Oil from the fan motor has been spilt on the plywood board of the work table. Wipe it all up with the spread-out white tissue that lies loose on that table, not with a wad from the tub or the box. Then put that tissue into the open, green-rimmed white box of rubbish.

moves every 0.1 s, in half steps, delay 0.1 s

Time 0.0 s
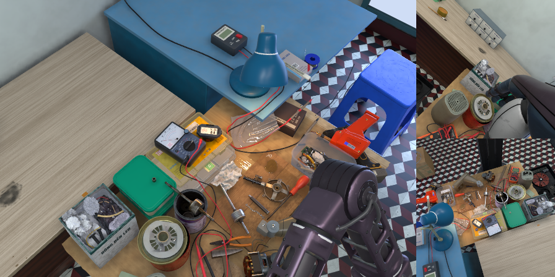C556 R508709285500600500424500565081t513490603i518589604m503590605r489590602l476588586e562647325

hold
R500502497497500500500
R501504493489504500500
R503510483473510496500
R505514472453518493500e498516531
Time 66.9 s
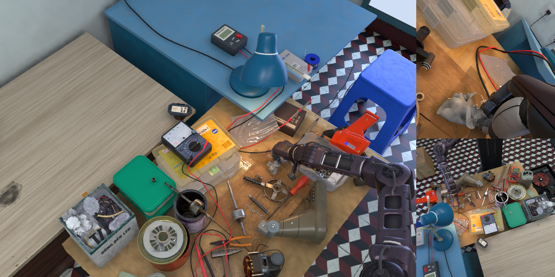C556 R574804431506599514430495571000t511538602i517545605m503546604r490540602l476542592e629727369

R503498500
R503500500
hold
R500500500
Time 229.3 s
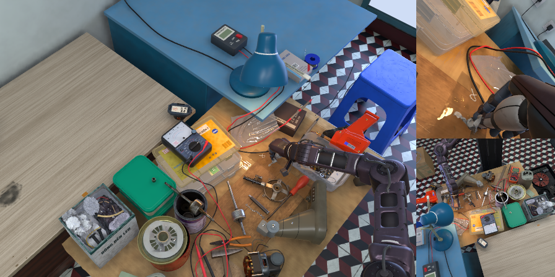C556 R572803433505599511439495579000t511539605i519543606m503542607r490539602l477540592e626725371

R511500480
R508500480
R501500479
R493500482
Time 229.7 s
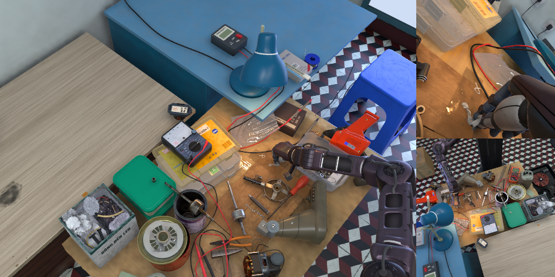C556 R574803429505599511439495579000t511539605i519543606m503542607r490539602l477540592e629724370

R486500486e493496504
R483500492
R480498500
R482498507
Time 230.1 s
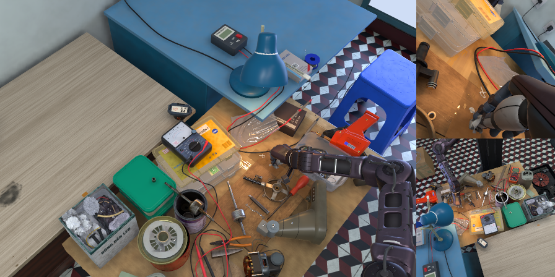C556 R571803427505599511439495579000t511539605i519543606m503542607r490539602l477540592e629724370

R480498512
R483498512
R482498510
R483498512
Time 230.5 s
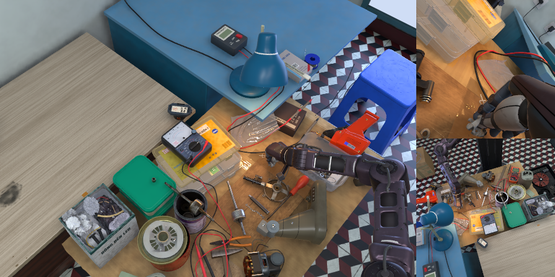C556 R568803429505599510439495579000t511539605i519543606m503542607r490539602l477540592e625725371

R485500513
R489500514
R500498511
R510498507
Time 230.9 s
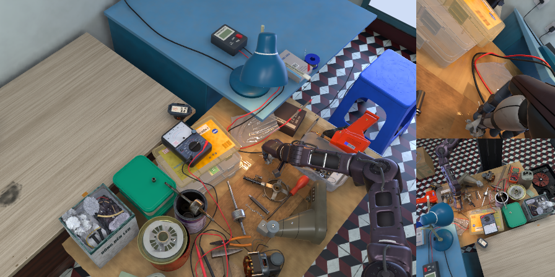C556 R565803432505599510439495579000t511539605i519543606m503542607r490539602l477540592e622726372

R517498500
R517498491
R517498486
R517498483
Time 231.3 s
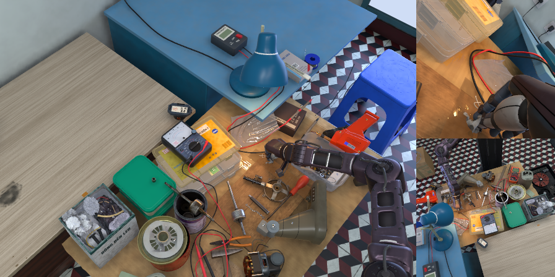C556 R568803432505599511439495579000t511539605i519543606m503542607r490539602l477540592e623725372

R517500483
R515500484
R513498484
R508498483
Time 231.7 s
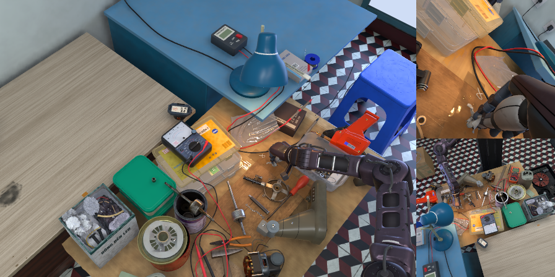C556 R571803429505599511439495579000t511539605i519543606m503542607r490539602l477540592e627724371

R497498483
R487500485
R480500489
R479498493
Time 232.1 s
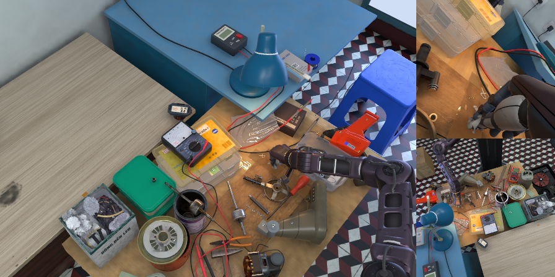C556 R571803426505599511439495579000t511539605i519543606m503542607r490539602l477540592e629724370

R480498500
R482498507
R483498512
R483498512
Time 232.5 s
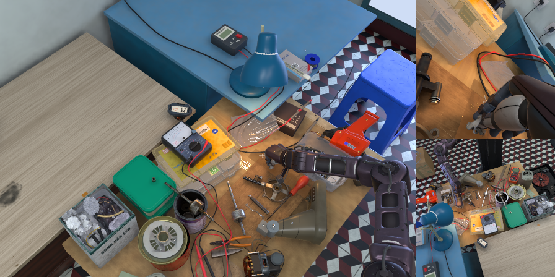C556 R567803427505599510439495579000t511539605i519543606m503542607r490539602l477540592e626725371

R486500514
R490500516
R500498514
R510498515
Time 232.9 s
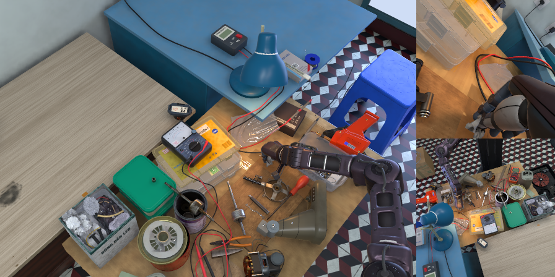C556 R565803430505599510439495579000t511539605i519543606m503542607r490539602l477540592e623726372

R514498514
R514498514
R514498514
R516498513
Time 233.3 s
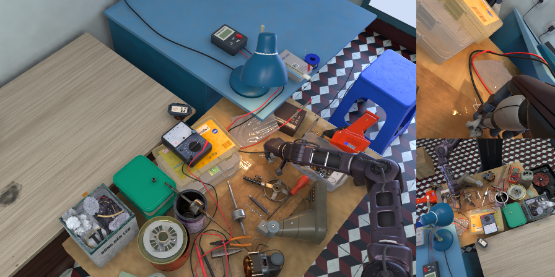C556 R567803434505599510439495579000t511539605i519543606m503542607r490539602l477540592e622726372

R517498508
R518498504
R518500496
R517500488
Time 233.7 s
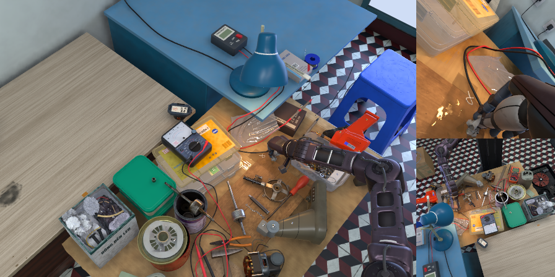C556 R571803435505599510439495579000t511539605i519543606m503542607r490539602l477540592e623726372

hold
R503498494
hold
R500498497
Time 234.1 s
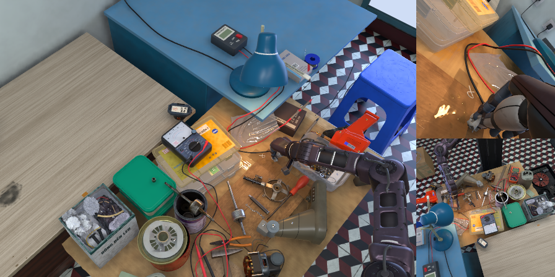C556 R572803434505599510439495579000t511539605i519543606m503542607r490539602l477540592e625725371

hold
hold
R497498492
R496498484
